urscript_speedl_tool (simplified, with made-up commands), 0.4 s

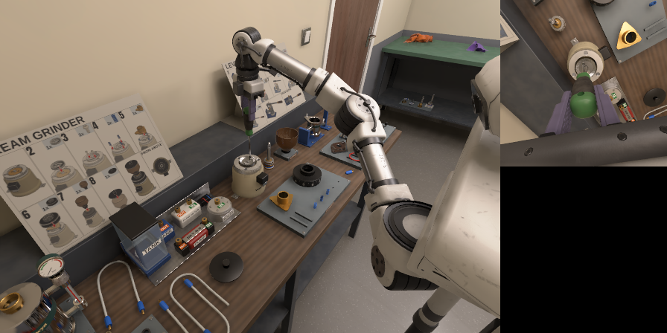R -15 410 816, -1 100 -1, 53 -1 -85, 31. Base. Camera 697, -1 61 79, 100 2 0

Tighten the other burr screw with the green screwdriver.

speedl(in_tool([0.001, 0.000, 0.000, 0.04, 0.00, 2.23]), a=5)
rq_move(205)
set_base([0.000, 0.000, 0.000])
